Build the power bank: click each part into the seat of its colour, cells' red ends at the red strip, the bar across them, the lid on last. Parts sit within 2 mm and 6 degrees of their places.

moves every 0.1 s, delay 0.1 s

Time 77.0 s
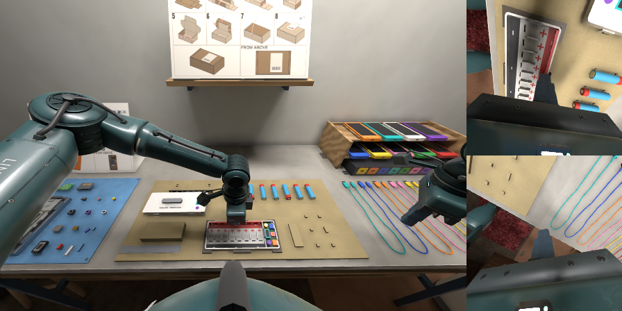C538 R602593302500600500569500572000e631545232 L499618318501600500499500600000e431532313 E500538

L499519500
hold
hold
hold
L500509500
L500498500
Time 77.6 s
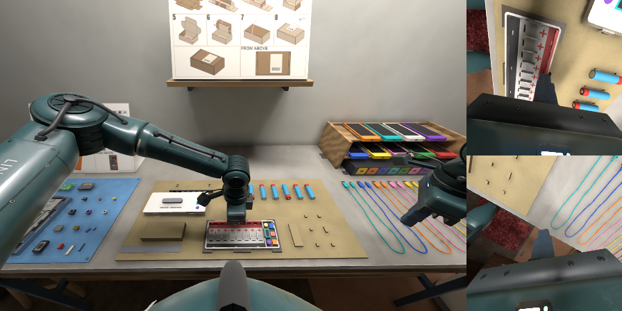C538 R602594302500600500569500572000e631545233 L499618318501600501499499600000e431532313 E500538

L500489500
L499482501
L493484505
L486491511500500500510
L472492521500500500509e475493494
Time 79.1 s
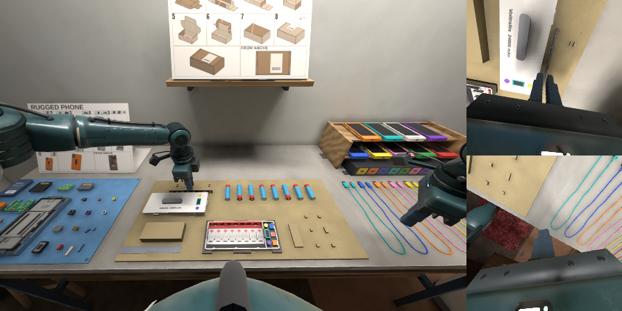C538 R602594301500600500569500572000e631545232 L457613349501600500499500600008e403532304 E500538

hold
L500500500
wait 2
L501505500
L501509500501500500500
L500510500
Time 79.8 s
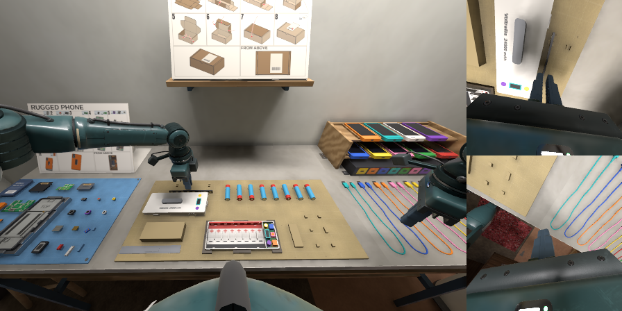C538 R602594301500600500569500572000e631545232 L456614350501600500499500600008e402534304 E500538

L500508500
L500507500
L500505500
L500504500
L500504500
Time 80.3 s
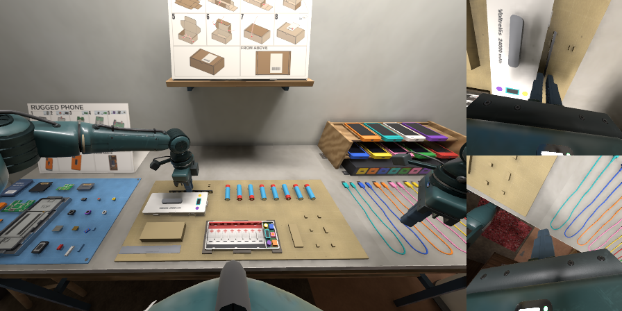C538 R602594301500600500569500572000e631545232 L456618350501600501499499600008e403536304 E500538

L500504499
L500503499
L500502500
L500501500500500500492
hold
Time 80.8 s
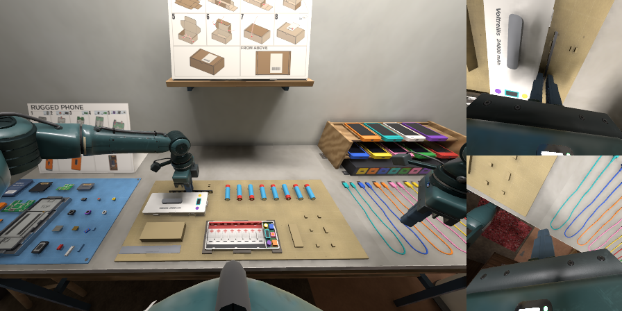C538 R602594301500600500569500572000e631545232 L456620350501600501499499600008e403537304 E500538

hold
hold
hold
hold
L500494500
L500487500
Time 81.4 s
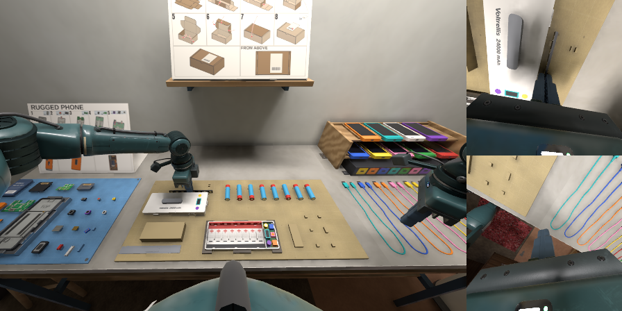C538 R602594301500600500569500572000e631545232 L456620350500600501499499600003e403537304 E500538

L500480500
L500476499e498486497
L505480494
L512487487
L523490474
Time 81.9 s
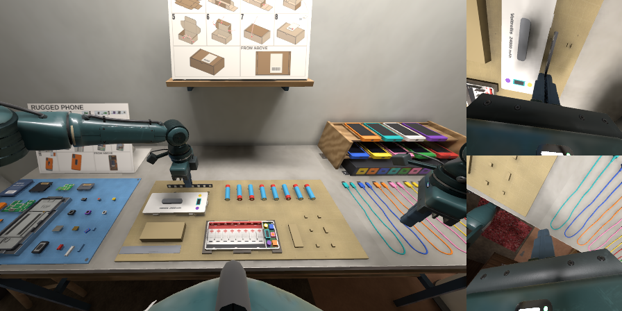C538 R602594301500600500569500572000e631545232 L457610348501600501499499600003e401531303 E500538

L533489463
L538490456e513487504
L538492456e518487506
L537497456e522492508
L537502456e524494509
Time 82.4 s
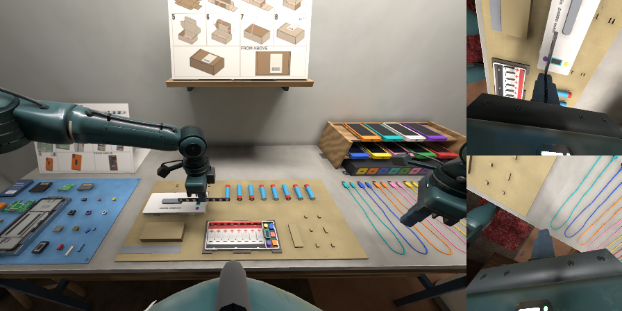C538 R602594301500600500569500572000e631545232 L475605328501600502499498600003e407526304 E500538

L537508456
L537512457
L534517460
L530518466
L521516476
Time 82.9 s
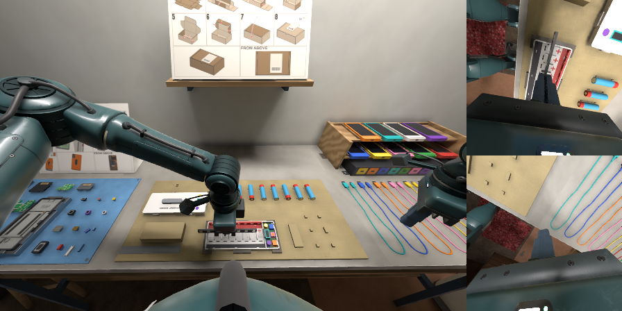C538 R602594301500600500569500572000e631545232 L494611305501600501500499600003e423526310 E500538

L512511486e518503503
L505505493e508501501
L502501498e503499500
Le500500500
hold
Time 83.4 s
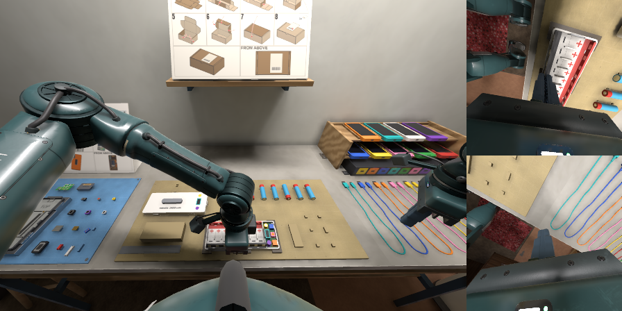C538 R602594301500600500569500572000e631545232 L499615299501600501499499600003e432528312 E500538

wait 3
L499502500499500500500
L499505501499501500500
L499508501
L500510500
L500508500
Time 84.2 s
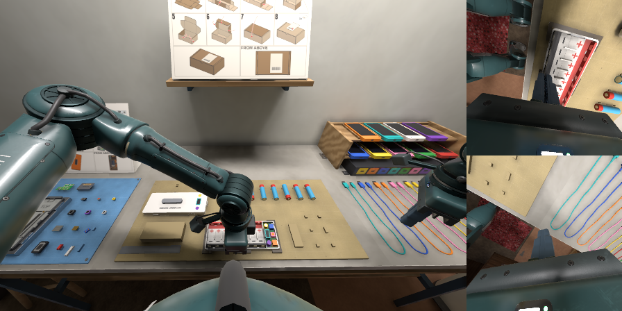C538 R602594301500600500569500572000e631545232 L498617300501600500500500600003e432529312 E500538

L500505500
hold
L500501500500500500510
L500501500500500500506
hold
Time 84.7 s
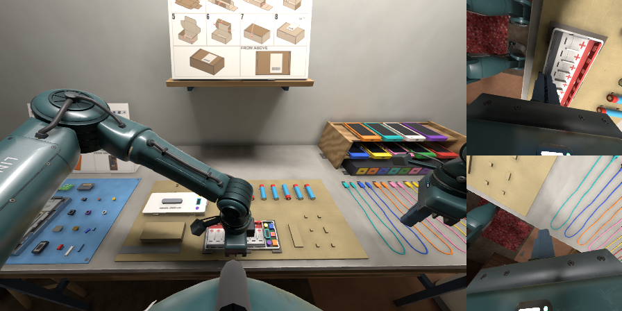C538 R602594301500600500569500572000e631545232 L498619300501600500500500600011e432531312 E500538

hold
L500500501
L500497501
L500493500
L500494500
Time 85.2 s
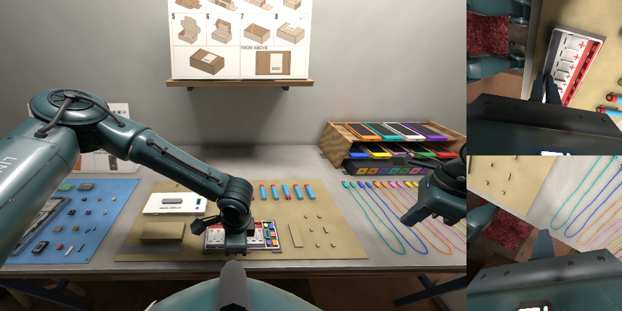C538 R602594301500600500569500572000e631545232 L498618300501600500500500600008e432530312 E500538

L500497500500500500492
hold
hold
hold
hold
L500504500
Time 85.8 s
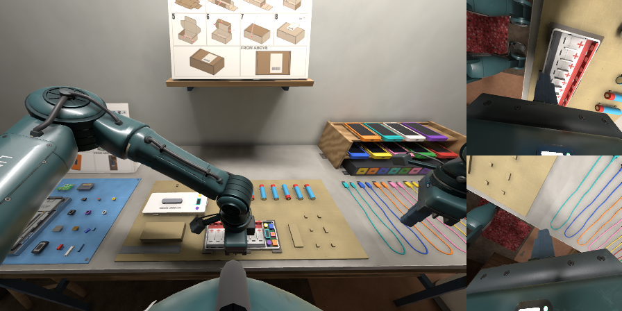C538 R602594301500600500569500572000e631545232 L498617300501600500500500600000e432530312 E500538

L500508500
L500511500
L500513500
L500515500
L500516500
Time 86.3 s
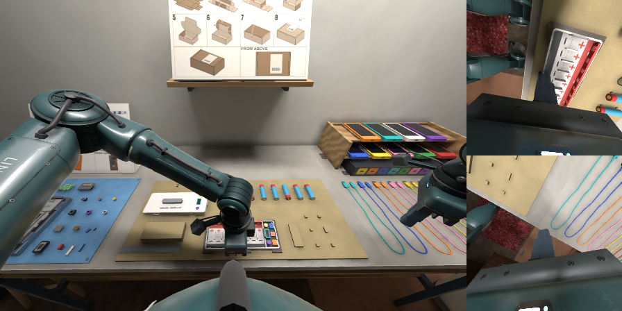C538 R602594302500600500569500572000e631545232 L498619300501600501500499600000e432531313 E500538

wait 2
L500505500
L500495501
L500484508e496488497
L498476516500500500540
L495479532500500500540
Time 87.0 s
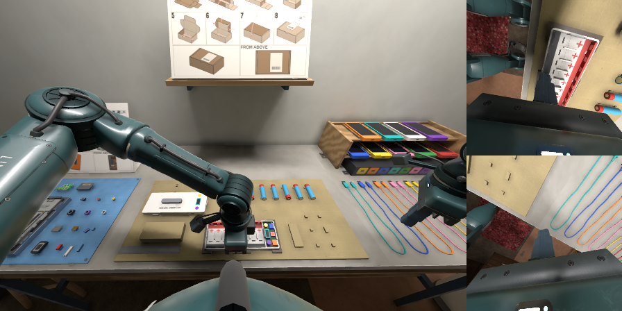C538 R602594301500600500569500572000e631545232 L498616301501600500500500600000e431529312 E500538

L494485546500500500540
L493491553500500500540
L493496553500500500540e494504500
L492502553500500500540e500508502
L492506552501500500540e503512503
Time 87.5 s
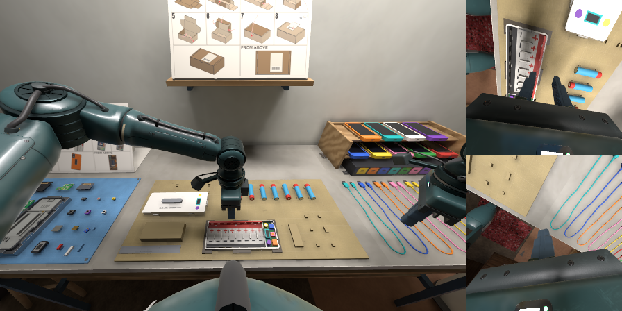C538 R602593301500600500569500572000e631545232 L495608324501600500500500600038e426528311 E500538

L493509547501500500532e505514503
L495510540e509512503
L497507529
L498505518
L499502508
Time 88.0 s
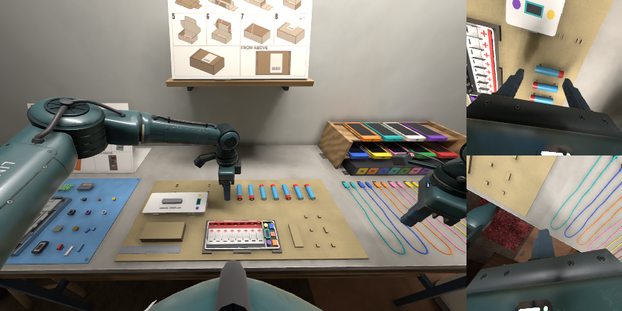C538 R602594301500600500569500572000e631545232 L492612347500600500500500600079e429534312 E500538

L500501502
hold
hold
hold
L501506499500499500500
L501511499
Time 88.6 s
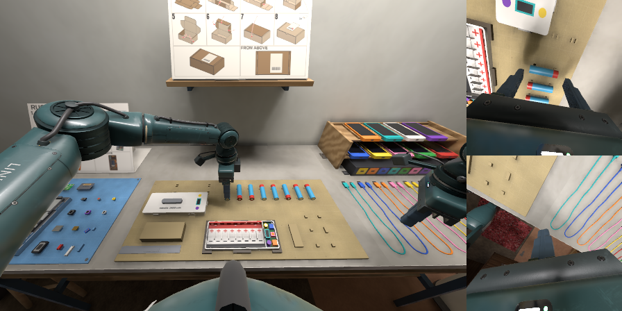C538 R602594301500600500569500572000e631545232 L492613349501600501500499600079e430535313 E500538

L500513499
L500511500
L500509500
L500506500
L500503501
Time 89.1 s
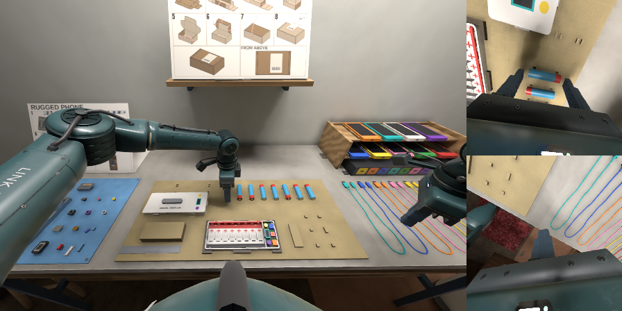C538 R602594301500600500569500572000e631545232 L492619348500600500499500600079e430538313 E500538

L500501500500500500472
hold
hold
hold
hold
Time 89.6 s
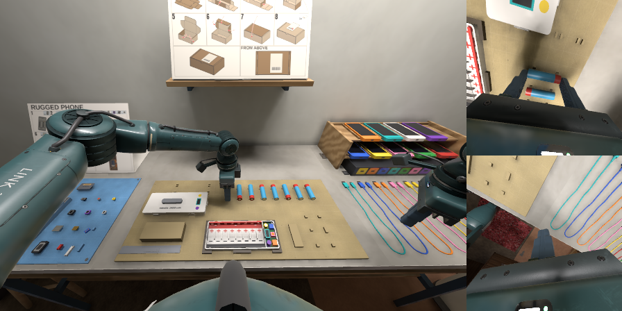C538 R602594301500600500569500572000e631545232 L492619348500600501499499600065e431539313 E500538

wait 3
L500494501
L499488499
L498480492
L495477482e486481496
L491479466e478477493
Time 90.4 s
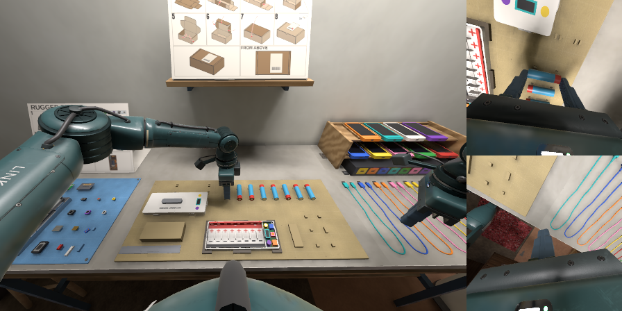C538 R602594301500600500569500572000e631545232 L491615347500600501499499600064e429536313 E500538

L486486452e473479491
L484494445e472485490
L484500444e476490491
L486506448e482494493
L488508456e487497495
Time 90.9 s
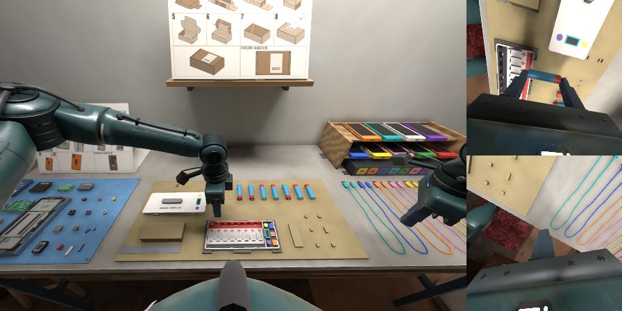C538 R602594301500600500569500572000e631545232 L485609323501600501499499600064e416527308 E500538

L492508469e491499497
L495505481
L498503491
hold
hold
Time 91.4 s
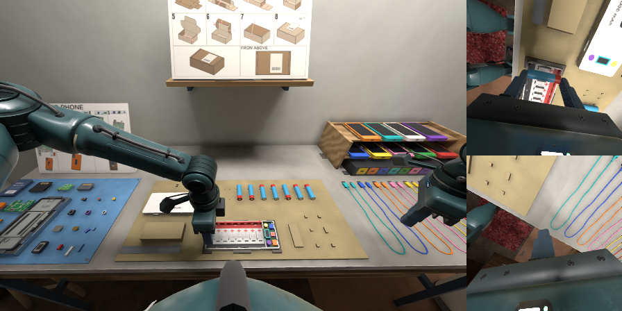C538 R602594301500600500569500572000e631545232 L481612309501600501499499600064e412526307 E500538

hold
hold
L500502500
L499505500
L499509500
L500511500
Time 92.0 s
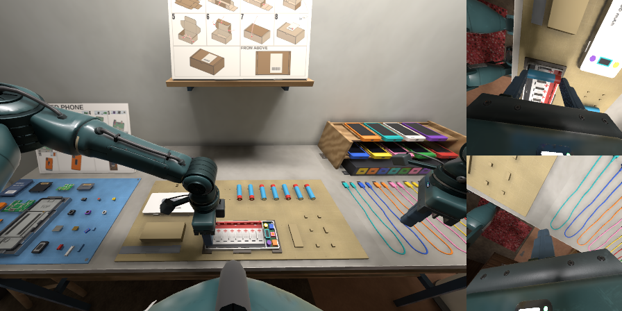C538 R602594301500600500569500572000e631545232 L480613308501600500500500600064e412527307 E500538

L500511500
L500510500
L500507500
L500504500
L500502500
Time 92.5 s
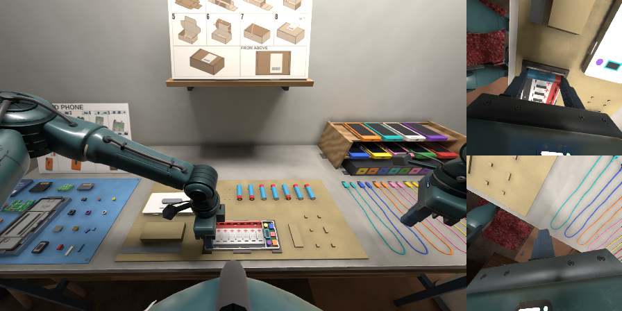C538 R602594301500600500569500572000e631545232 L480618309501600500500500600064e413530308 E500538

L500501500500500500510
L500501500500500500507
hold
hold
L500500500
L500497500
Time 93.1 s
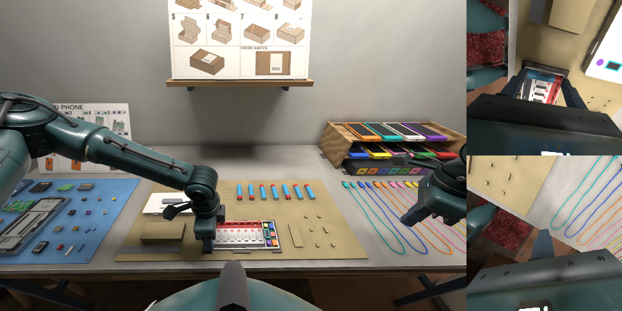C538 R602594301500600500569500572000e631545232 L480619309501600501499499600071e413530308 E500538

L500494500
L500494500
L499497500500500500482
L499499500
hold
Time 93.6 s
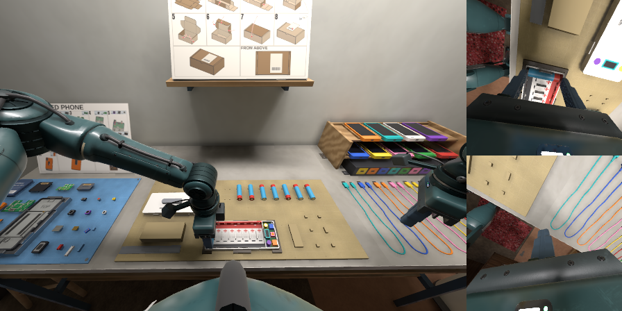C538 R602594301500600500569500572000e631545232 L480617309501600501499499600063e413529308 E500538

hold
hold
L500504500
L500507500
L500510500
L500513500
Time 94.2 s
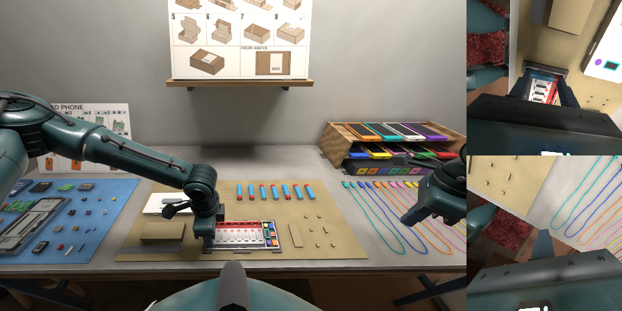C538 R602594301500600500569500572000e631545232 L480618309501600501499499600053e413530308 E500538

L500515500
L500517500
L500518500
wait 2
L500507500e502500501
L500497500
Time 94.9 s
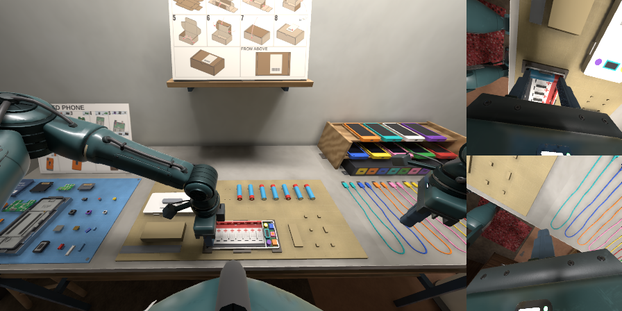C538 R602594302500600500569500572000e631545233 L480618309501600501499499600053e413531309 E500538

L500489500
L500484500500499499500
L502488503500493499500
L505493508500483500526
L509495516500465501500e510496503
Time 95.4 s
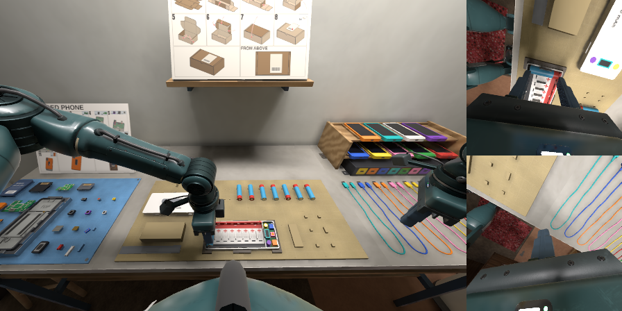C538 R602594301500600500569500572000e631545232 L481613309501600500495500600053e412527307 E500538

L512494522500450500500e513494503
L514493525500443500500
L515494526500442500500
L515495526500442500500e518499505
L514497525500442500500e519496504
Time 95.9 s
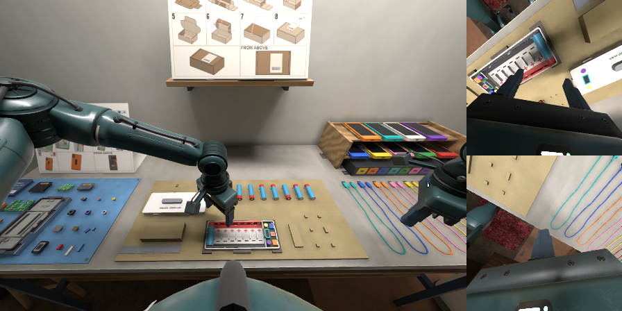C538 R602594301500600500569500572000e631545232 L487609320501600501421500561079e418526309 E500538

L514499525500442500500e520498504
L515501525500442500500e520501504
L515502526500442500500e521502504
L514503526500442500500e522503504
L514505526500442500500e523503503
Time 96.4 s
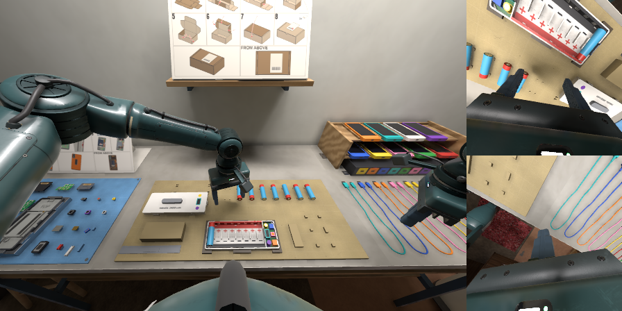C538 R602594301500600500569500572000e631545232 L495609334501600500408501460079e429525311 E500538

L514507525500443500500
L513507522500448500500
L511506519500455500500
L508504514501468500500
L505503509501480500500e510501500
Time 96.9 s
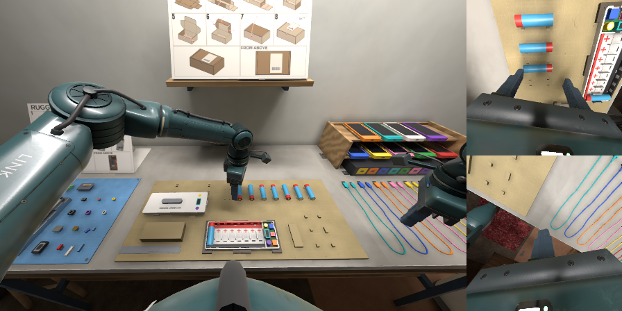C538 R602594301500600500569500572000e631545232 L502612346501600500481500402079e441529312 E500538

L503501504501490500500e506499500
L501500501500497500500e502500500
L500500500e501500500
hold
hold
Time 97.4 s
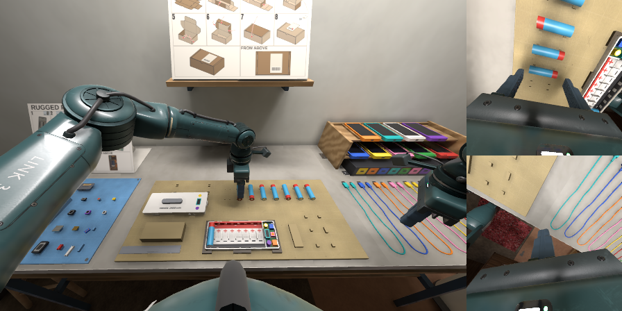C538 R602594301500600500569500572000e631545232 L503613348501600500501500400079e444529312 E500538

hold
L499506501
L499512501
L499514501
L500511500
L500508500
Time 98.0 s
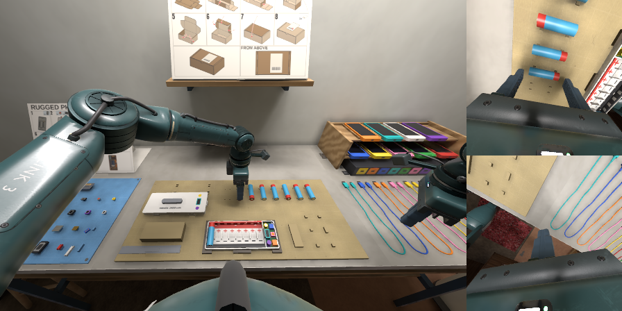C538 R602594301500600500569500572000e631545232 L503616349501600500500500400079e444532313 E500538

L500506500
hold
L500502500500500500472
hold
L500500500
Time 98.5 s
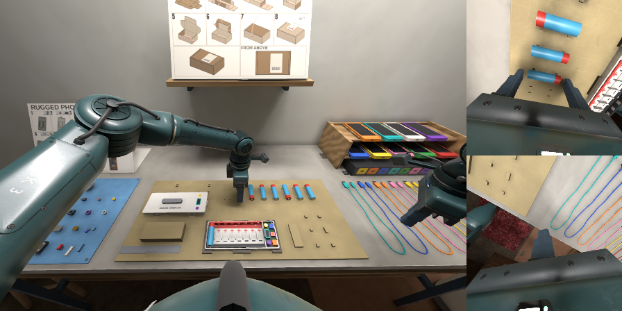C538 R602594301500600500569500572000e631545232 L503619349501600500500500400077e444533313 E500538

hold
hold
hold
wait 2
L500494500
L499488500500501500500
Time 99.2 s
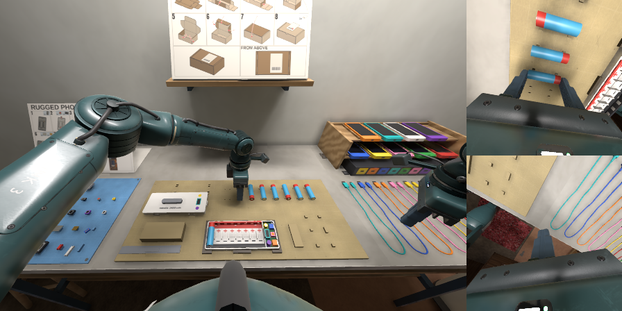C538 R602594301500600500569500572000e631545232 L503619349501600500500500400064e444533313 E500538

L498485497500508500500
L497485492500518500500
L494487484500535500500e487487498
L490491478500549500500e483488498
L488493475500556500500e479492498
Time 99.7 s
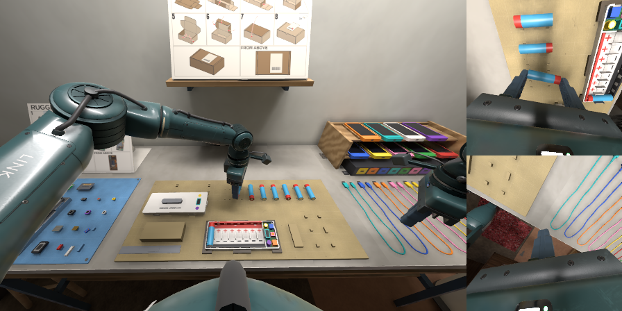C538 R602594301500600500569500572000e631545232 L501612344501600500463501407064e440529312 E500538

L489494474500558500500e478496498
L489495474500558500500e481498498
L489497474500558500500e481498497
L488499475500559500500e482499497
L488501475500558501500e483499497
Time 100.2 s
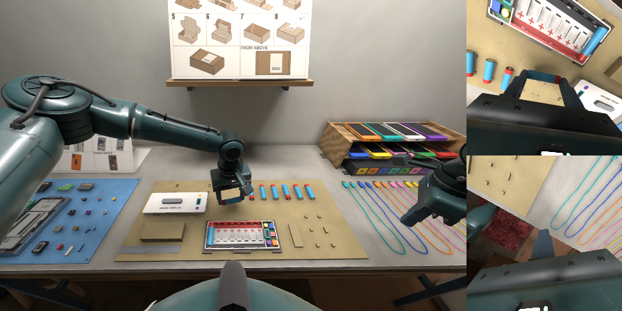C538 R602594301500600500569500572000e631545232 L495609330501600501401501487064e429525311 E500538

L489502475500558501500e486502498
L489503474500558500500e487504498
L489505474499558500500e485502497
L489506475500557500500e487502497
L490506478500552500500e491504498
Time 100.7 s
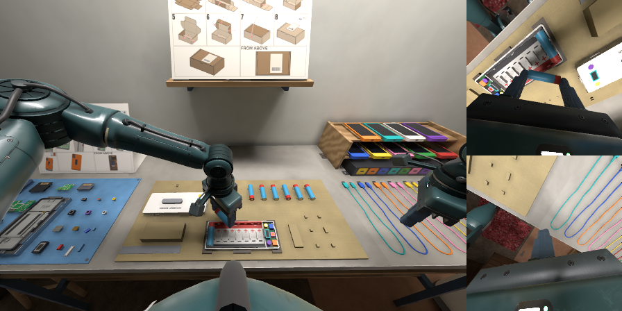C538 R602594301500600500569500572000e631545232 L489611317501600501441500581064e421526310 E500538

L492506480500545500500e493501498
L494504486500532501500e496501499
L496502492500520501500e497502500
L498501496499510500500e498501500
hold
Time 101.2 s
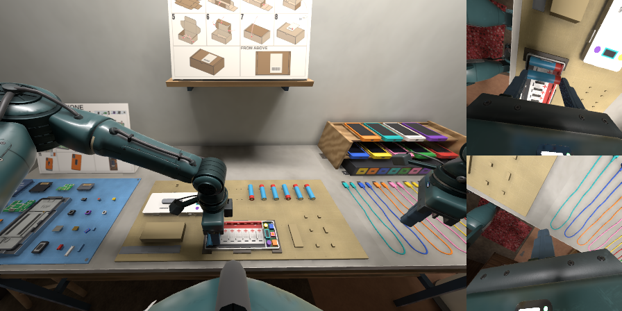C538 R602594301500600500569500572000e631546232 L485614309500600501499499600064e417528309 E500538

hold
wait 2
L501502500
L501505499
L501510499
L500512499
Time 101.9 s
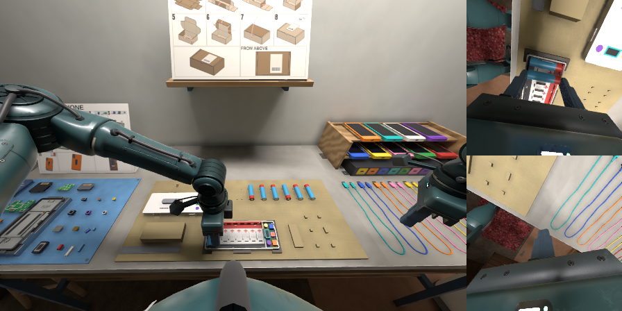C538 R602594301500600500569500572000e631545232 L485615309501600501500499600064e417528309 E500538

L500510500
L500505500
L500502500
L500501500500500500510
L500501500500500500507
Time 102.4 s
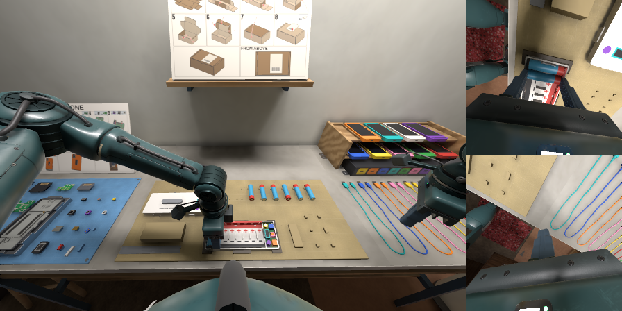C538 R602594301500600500569500572000e631545232 L485619309501600501500499600064e418531310 E500538

hold
hold
L500500500
L500497500
L500493500
L500494500
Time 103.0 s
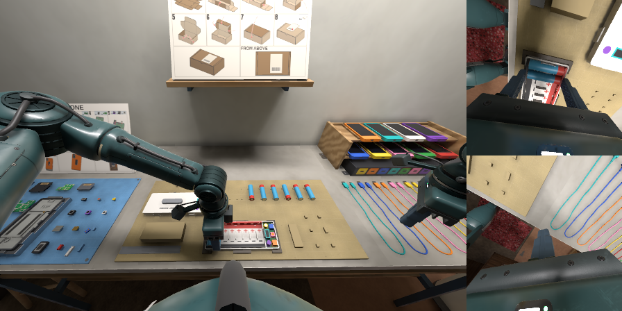C538 R602594301500600500569500572000e631545232 L485618309501600501500499600071e418530310 E500538

L501497500500500500482
hold
hold
hold
hold
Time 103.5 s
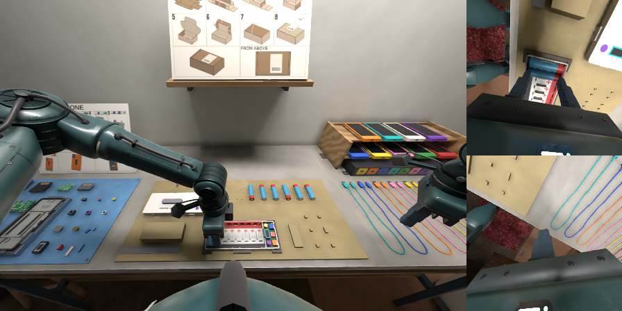C538 R602594301500600500569500572000e631545232 L486617309501600501500499600053e418530310 E500538

L500503500
L500507500
L500510500
L500513500
L499515500
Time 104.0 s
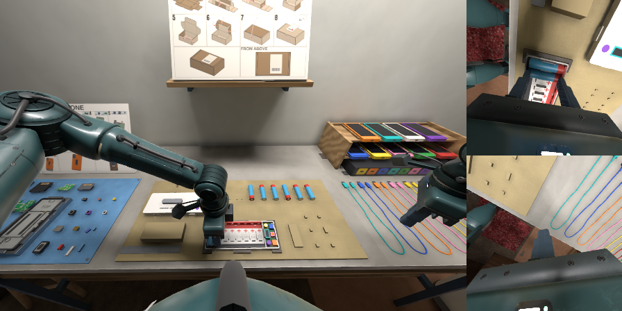C538 R602594302500600500569500572000e631545232 L486618309501600501500499600053e418531310 E500538

L499517500
L499518500
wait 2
L499507500
L499497500
L499489500e498490497
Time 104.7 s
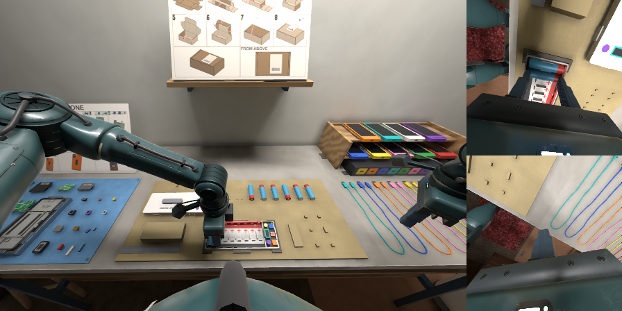C538 R601594301500600500569500572000e631545232 L486617309500600500500500600053e418530309 E500538

L500484500500499499500
L503488503500492500500
L506493508500482500526
L512494516500465500500
L516493522500450500500e516497504
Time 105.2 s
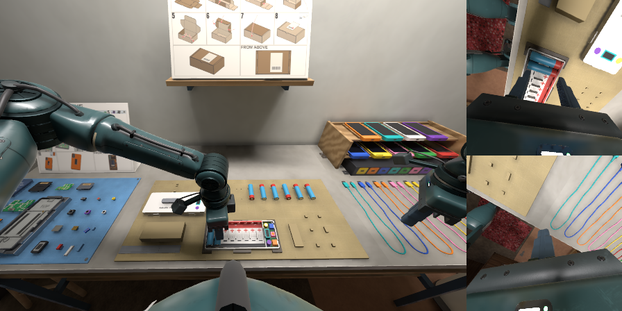C538 R602593301500600500569500572000e631545232 L487611311501600500481500598058e418527309 E500538

L518493525500443500500e519495504
L518494526500442500500e521497504
L518496526500442500500e520498503
L518497525500442500500e521499503
L518498525500442500500e522501503
